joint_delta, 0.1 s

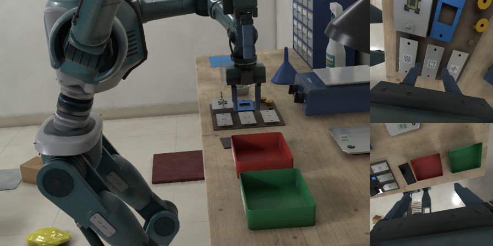R joints -28 131 44 103 126 -89 38, 411 -284 294, 0 0 -100, 0 -100 0, 110. L joints 94 18 -104 95 -87 77 -14, 440 27 51, 0 0 -100, 100 0 0, 53. Torso joints 358. Base. Camera 292 -1444 549, -2 94 -34, 100 0 -8

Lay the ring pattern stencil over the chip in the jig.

L494501496499493494500500
